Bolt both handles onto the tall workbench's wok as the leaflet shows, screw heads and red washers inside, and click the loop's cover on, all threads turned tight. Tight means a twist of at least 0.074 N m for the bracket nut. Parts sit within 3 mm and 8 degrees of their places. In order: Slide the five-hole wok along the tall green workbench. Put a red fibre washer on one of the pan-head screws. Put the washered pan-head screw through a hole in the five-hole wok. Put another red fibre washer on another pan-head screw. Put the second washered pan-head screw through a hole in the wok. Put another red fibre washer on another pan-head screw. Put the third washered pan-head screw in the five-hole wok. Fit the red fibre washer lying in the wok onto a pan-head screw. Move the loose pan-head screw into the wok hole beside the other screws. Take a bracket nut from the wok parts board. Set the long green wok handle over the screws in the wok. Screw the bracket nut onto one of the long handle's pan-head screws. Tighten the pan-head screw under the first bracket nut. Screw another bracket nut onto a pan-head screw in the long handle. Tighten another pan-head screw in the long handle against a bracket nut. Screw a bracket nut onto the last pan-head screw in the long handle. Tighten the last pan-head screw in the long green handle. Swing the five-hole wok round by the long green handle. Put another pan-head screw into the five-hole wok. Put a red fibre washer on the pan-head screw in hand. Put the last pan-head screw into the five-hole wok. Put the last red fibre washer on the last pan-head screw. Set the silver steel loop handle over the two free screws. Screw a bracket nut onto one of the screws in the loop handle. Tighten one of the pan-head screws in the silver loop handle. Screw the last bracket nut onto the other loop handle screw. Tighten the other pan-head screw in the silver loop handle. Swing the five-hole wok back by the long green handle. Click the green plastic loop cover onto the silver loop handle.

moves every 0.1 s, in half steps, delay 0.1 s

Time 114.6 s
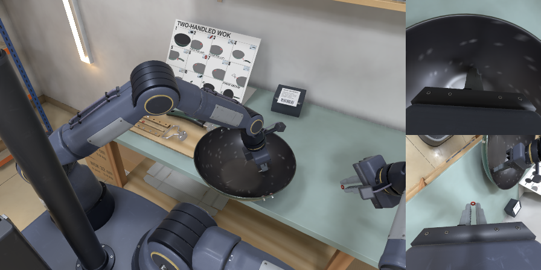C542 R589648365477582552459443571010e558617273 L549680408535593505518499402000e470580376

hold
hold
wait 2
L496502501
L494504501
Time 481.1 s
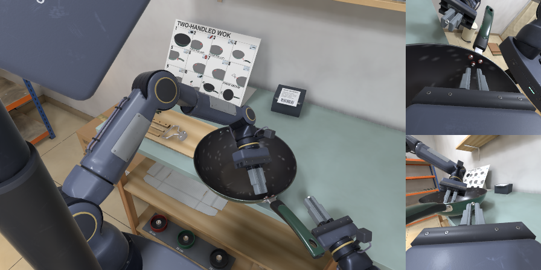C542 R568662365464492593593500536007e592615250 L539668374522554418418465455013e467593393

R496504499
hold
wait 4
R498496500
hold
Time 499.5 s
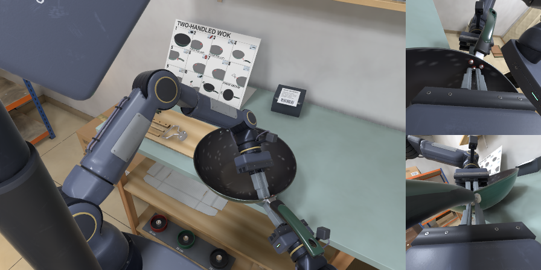C542 R542670367456492589585529544007e595629256 L541669370525554419419467453008e468592393

R496496499486486535500 L502498502535536410500
R496496499486486535500 L502498502536536408505
R496496501490490524500 L502498500527526434500
R496498501496496511500 L500498500511512472500
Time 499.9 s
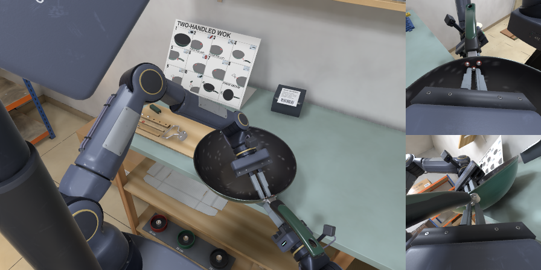C542 R541670367449489585571552549007e596625262 L542669371539554425408529473008e459591397

R498498500 L498498498
L496498499498500502500
R498498500504506489500 L494498499487488531500
R498498500510512474500 L494500499473474566500
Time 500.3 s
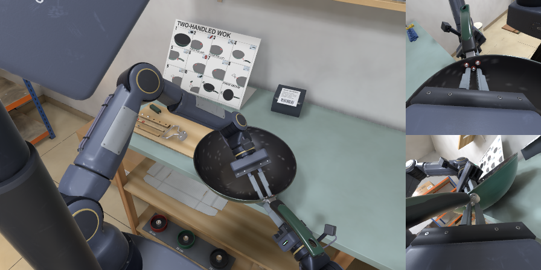C542 R541670367449489585569553549007e596624263 L542669371539553425409533476013e457592398

R500500500514514465500 L493500495465466588500
R500498500514514463500 L493498495464464592493
R500498500510510476500 L493496497475474563500
R498498500504504489500 L496498499491488528500
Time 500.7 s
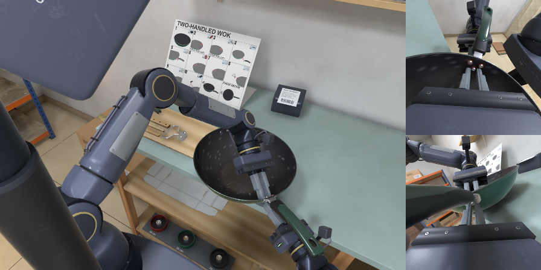C542 R542670367455493589584531545007e595628258 L541669370525554419417470454013e466591393

hold
L496500501502502498500
R496498499496496513500 L498500500511512470500
R496498499490490526500 L500500502525526435497
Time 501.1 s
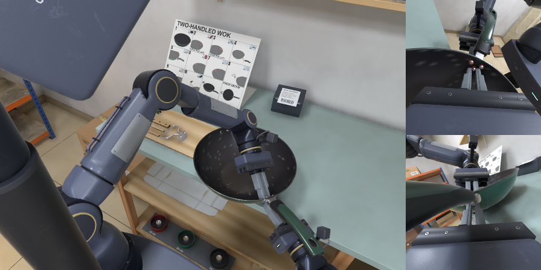C542 R542670367456493589585530544007e595628257 L541669370525554419418467453008e468591392

R496496499488486535500 L502498502535536410500
R496496499486486535500 L502498502538538408505e445510534
R496496499490490524500 L500498502527526434500
R498496500496496511500 L498498500511512472500
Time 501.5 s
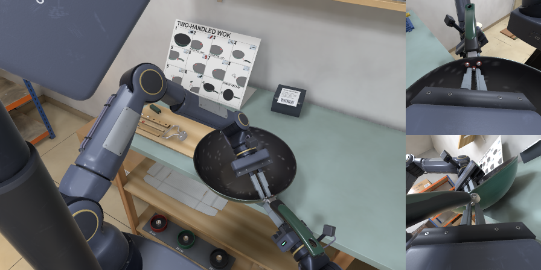C542 R541670367449490586571552548007e596625262 L542669371539554425408529473008e459591397

R498498500
L498498498498500502500
R498498500506506487500 L496498499487488531500
R498498500511510474500 L493500497473474566500
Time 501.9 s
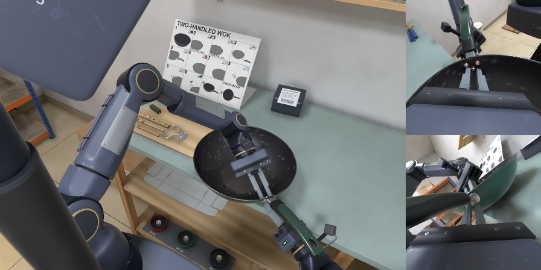C542 R542669367449489585569554548007e596624264 L542669371539553425409533476013e457592399

R498500500514514465500 L493498495465464588500
R498498500514514465500 L491498497465464590493
R498498500508510474500 L493498497475474563500
R498498498504504489500
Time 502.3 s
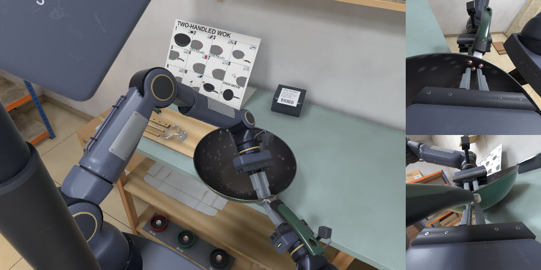C542 R542670367455492589584531545007e595628258 L541669370526554420416471454013e466591394

R498498498502500498500 L498498498497498507500
L498498498502502498500
R496498499496494511500 L500498500513512469500
R496498499490490526500 L502500502527526434500
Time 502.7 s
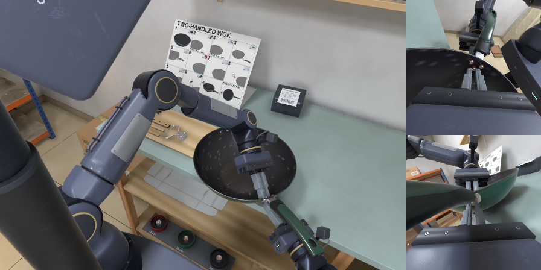C542 R542670367455492589584530545007e595628257 L541669370525554419418467453008e468592393

R496496499488486535500 L502498502535534412500
R496496499486486535500 L502498502536538406505
R496496499490490524500 L500496502527528434500
R498496500496496511500 L498496500511512472500
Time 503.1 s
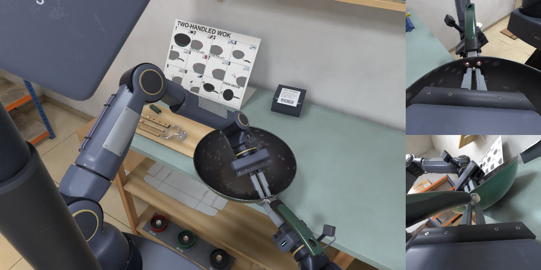C542 R541670367449490586571552548007e596624263 L542669371539554425408529474008e459591397

L498498498
L498500498498498502500
R498498500506506489500 L496500499487488531500
R498500500510510474500e495520472 L493500497473474566500e520496486
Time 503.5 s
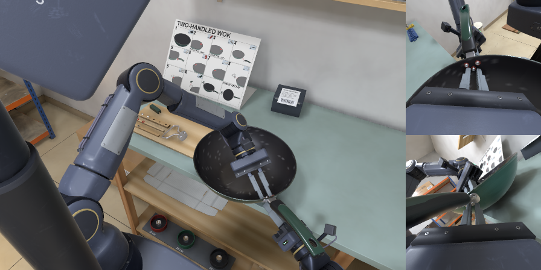C542 R542669367449489585569553548007e596623264 L542669371540553425409533475013e457592398

R498500500514514465500 L493498495465466588500e552500472
R498498500514514465500 L491498497463464590493
R500498500510510474500 L493498497473474566500
L496498499489488528500
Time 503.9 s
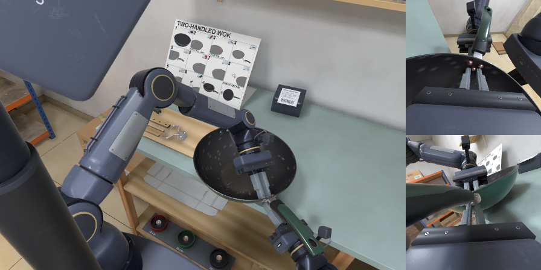C542 R542670367455492589583532545007e595629257 L541669370526554420416471454013e466591393

R498498498 L496498499
hold
hold
L498498498502502498500
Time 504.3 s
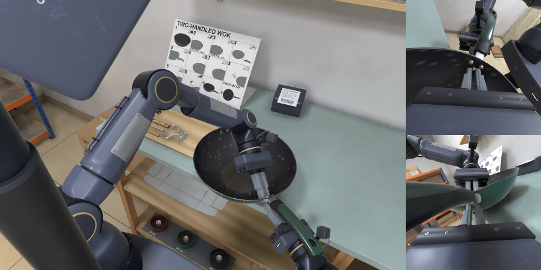C542 R542670367455493589585529545007e595629256 L541669370525553419419465452008e468592393

R498498498496496511500 L500500500511512470500
R496498499492490526500 L502500502525526435500
R496496499488486535500 L502498502535536410500
R496496499486486537500 L502498502538536408500
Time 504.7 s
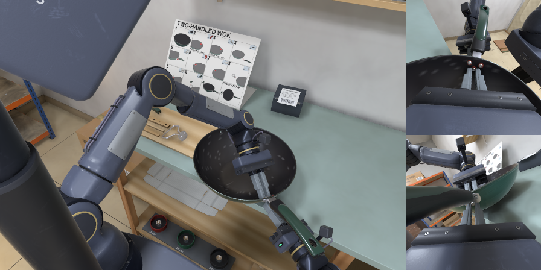C542 R542670367452491587578540547007e595627259 L541669370531554422408496460008e464591394

R496496499490490524500 L500498502527526436500
L498498500511512472500
hold
hold
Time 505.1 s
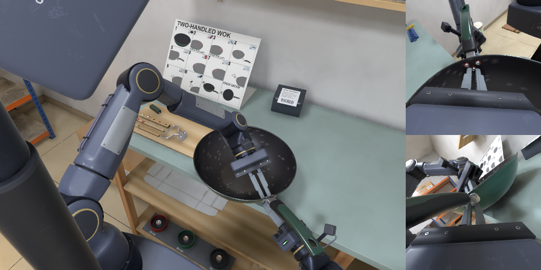C542 R541670367448489585569554549007e596624263 L542669371540553425409535477008e457592398

L498498498500500502505
hold
L498498498500500500500
hold
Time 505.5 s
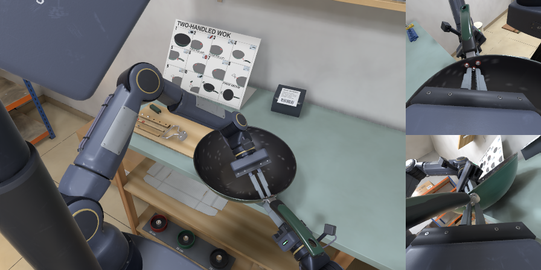C542 R541670367449489585569554549007e596624263 L542669371540554425409535477008e457591398

hold
hold
L496498501498500502500
R498498500504506489500 L496500499489488530500
R500498500510510476500 L493500497475474565500
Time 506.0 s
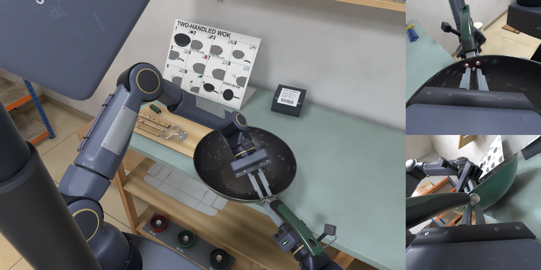C542 R541669367449489585569554549007e596624263 L542669371540553425409534476013e457592398

R500500500514514467500 L493498495465466586500
R500498500516514463500 L491498497462462592493
R500498500510510474500 L493498497475474563500
R498498498
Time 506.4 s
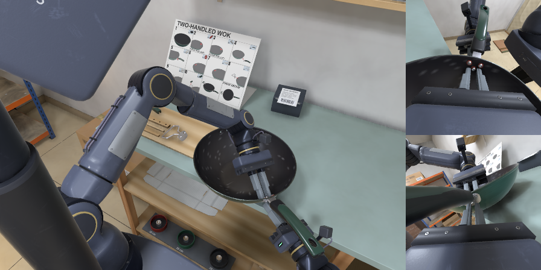C542 R542670367454492589582534546007e595628258 L541669370527554420414477455013e466591393

L496498499499498504500
hold
L496498501500500500500
L498498500502502498500
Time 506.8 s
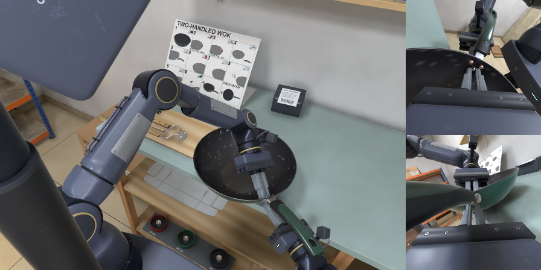C542 R542670367456493589585529545007e595629257 L541669370525553419419465452008e468591392

R498498498496496511500 L498500502511512470500
R496498499490490526500 L502500502527526434500
R496496499488486535500 L503498504535536410500
R496496499488486535500 L502496502536536408505
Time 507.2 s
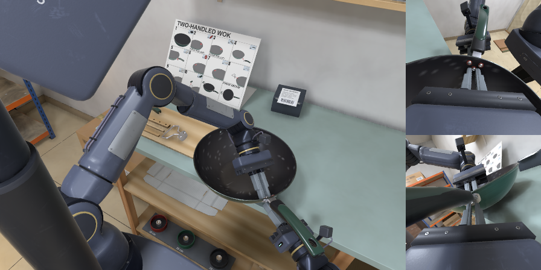C542 R542670367452491587578541547007e595627259 L541669370531555422408496460008e465591394

R496496499490490524500 L500496502525526435500
R496498499496496511500 L498496500511512472500
hold
hold
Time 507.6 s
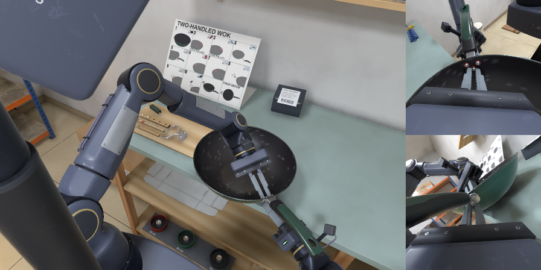C542 R541670367449489585569554549007e596624263 L542669371540553425409535477013e457591398

hold
L498500498500498502500
R500498500504506489500 L496500499489488530500
R500498500510510474500 L493500497473474566500
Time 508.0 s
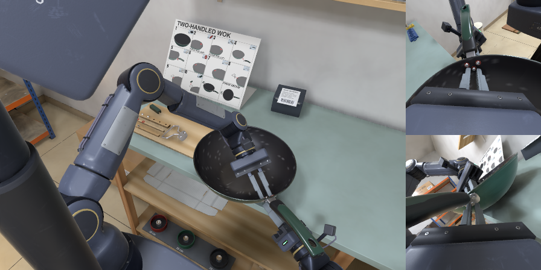C542 R541670367449489585569553549007e596624263 L542669371540554425409533475013e457591398

R500498500512514465500 L493498495465466588500
R500498500514514465500 L491498496463464590493
R500498500510510474500 L493496497475474565500
L496500499489488528500
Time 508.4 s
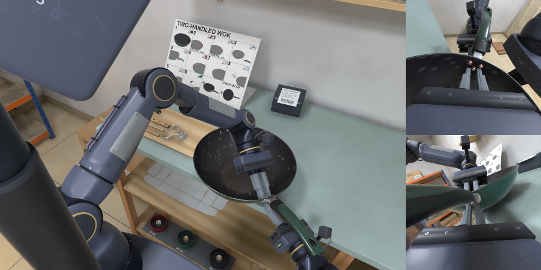C542 R542670367455492589583532545007e595627258 L541669370526554420416471454013e466591393

hold
R496498499502500500500
hold
R498498498500500502500 L496498499502502498500
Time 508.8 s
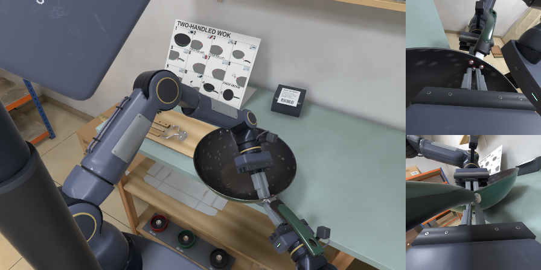C542 R542670367456493589585529545007e595628257 L541669370524553419419465453009e468591392

R496498499496496513500 L498500500513512469500
R496496499490490526500 L502500502527526434500
R496496499488486533500 L503498504535534412500
R496496499486486535500 L502498502536538408505e445510534
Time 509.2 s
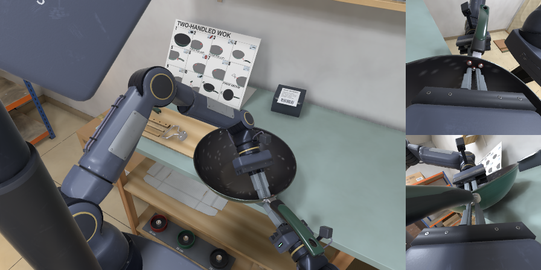C542 R542670367453491588578541547007e595627259 L542669370531555422408496460009e465590393

R496496499492490524500 L500496502525526437500
R498496500496496511500 L498498500511512472500
L498498498
L498498498498500502500
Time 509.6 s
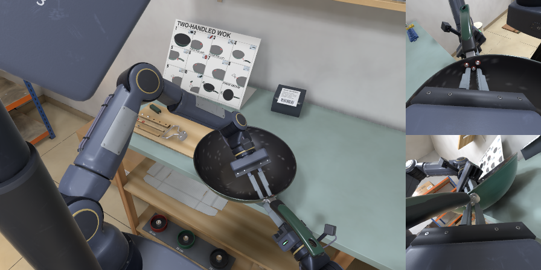C542 R542669367449489585569554548007e596624264 L542669371540553425409535477014e457592398

R498498500506506487500 L496498499487488531500
R498498500511510474500 L493500497473474566500
R498500500514514465500 L493500495465464588500
R498498500514514465500 L491498496465464590493
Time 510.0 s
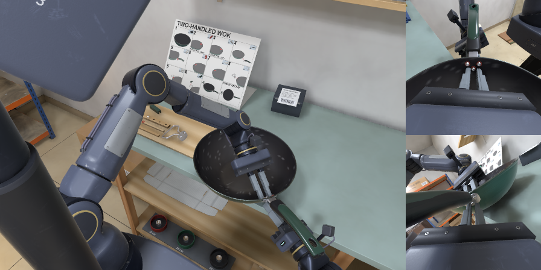C542 R542670367452491587577543547007e596625262 L541669370532555423407503463014e461591396

R498498500510510476500 L493496497475474563500
R498498498 L496498499
R498498498502500498500 L496498501497498505500
L496500501502500498500
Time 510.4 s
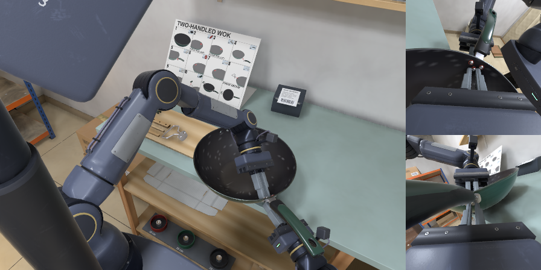C542 R542670367456492589585529544007e595628257 L541669370524553419419465453008e468592392

R498498498496496511500 L498500502513512471500
R498496498490490526500 L500500502527526434497
R496496499488486535500 L503500504535536410500
R496496499488486535500 L503498504536536408505
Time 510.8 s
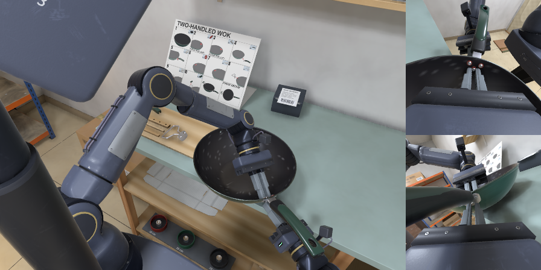C542 R542670367452491587578541547007e595626260 L541669370531555422408496460008e465591394

R498496498490490524500 L500498502527526436500
R498496498496496511500 L498498500513512471500
hold
hold
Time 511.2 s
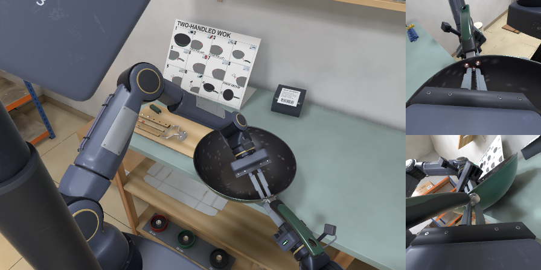C542 R541670367449489585569554548007e596623264 L542669371540553425409535476012e457591398

hold
L498498498498500502500
R498498500504504489500 L496498499487488529500
R498498500510510474500 L493500497473474566500
R500500500514514465500e496528464 L493498495465466588500
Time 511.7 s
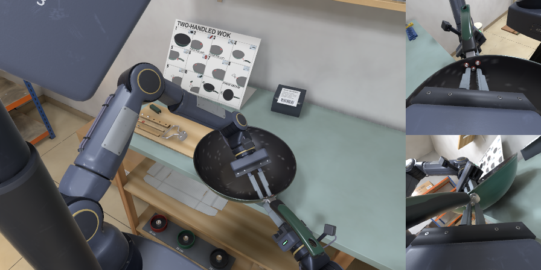C542 R541670367449490586571552548007e596624263 L542669371538553425408527473013e458591397

R500498500516514465500 L493498495464464592493
R500498500510510476500 L493498497477474563500
R498498498504504489500 L496500499489488528500
hold
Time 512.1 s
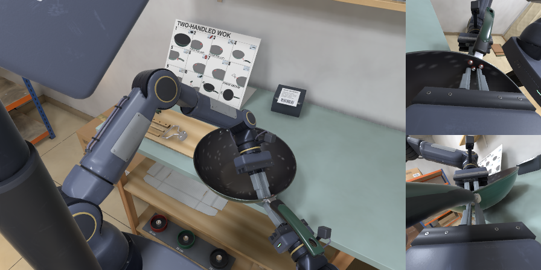C542 R542670367455492589584530545007e595628257 L541669370525554419418467453013e468591392

L498498500500500500500
hold
L498498498502502498500
R496498499496496511500 L500498500513512469500
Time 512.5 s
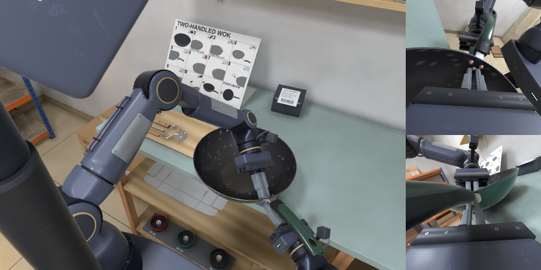C542 R542670367455493589585529545007e595628257 L541669370524553419419464453008e468591392

R496496499490490526500 L502500502526526432500
R494496499488486535500 L502498502535534410500
R494496499488486537500 L502498502536536408500
R496496499490490524500 L500496500525526437500
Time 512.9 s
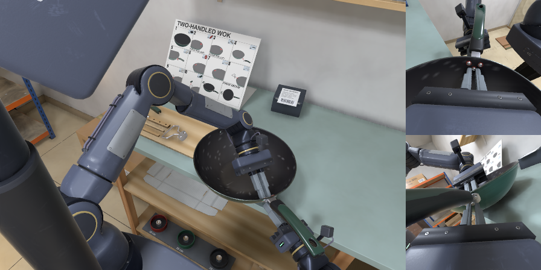C542 R542670367451491587576544547007e596626261 L542669371533555423407505463008e462590395

R498496498496496511500
L498498500503504493500
hold
R498498500
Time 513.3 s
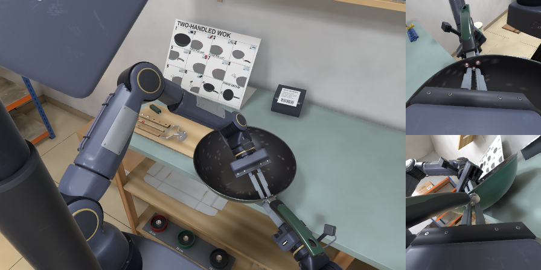C542 R541670367449489585569554548007e596624263 L542669371540553425409535477008e458591398

hold
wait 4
L496498501500500500505
hold
hold
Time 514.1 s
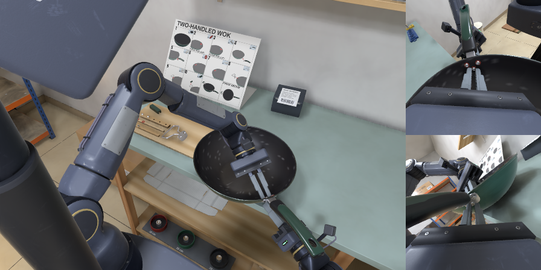C542 R541670367449489585569554548007e596624263 L542669371540553425409535477008e458591398

hold
R498498500501502494500 L496500499494494513500
R498498500507508481500 L495500497480480548500
R500498500511512470500 L493500495467468579500
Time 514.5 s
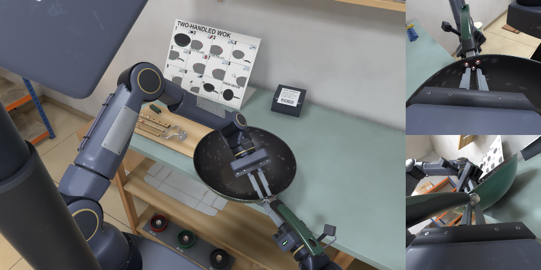C542 R541670367449489585570553548007e596624263 L542669371539554425409532475013e458591397

R500498500514514465500 L493498495463464590500
R500498500513512469500 L493498497469468579493
R498498498507506482500 L493498497482482546500
L496498499
